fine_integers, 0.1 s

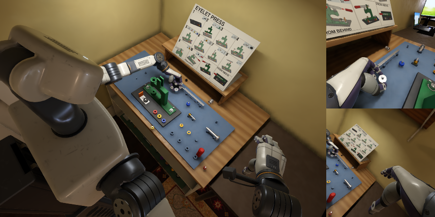R 420 -361 400, 32 12 -94, 88 32 34, 96, tips 15 -12 123, 21 106 124, 4 106 125, -13 107 122, -28 104 102. L 638 159 44, -33 -55 -76, -86 51 1, 11, tips 15 -28 124, 16 -65 125, 6 -43 70, -10 -40 63, -21 -40 57. Base. Camera 71 -276 961, 38 35 -86, 74 -67 5
41966,-36130,39962,16677,23875,4278,9600,1498,-1210,12304,2110,10571,12422,395,10637,12530,-1254,10676,12160,-2815,10442,10219,63825,15871,4382,12370,-21645,4453,1079,1510,-2825,12414,1581,-6477,12510,624,-4331,7019,-970,-4035,6258,-2084,-3965,5662,0,0,0

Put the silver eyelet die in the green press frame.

41931,-36106,39983,16675,23871,4283,9600,1492,-1200,12307,2112,10562,12425,393,10631,12533,-1256,10666,12164,-2815,10434,10224,63066,18048,7883,12367,-21642,4477,0,1634,-4206,12011,1704,-5092,12123,624,-4331,6719,-970,-4035,5958,-1995,-3941,5514,-2,-17,-5
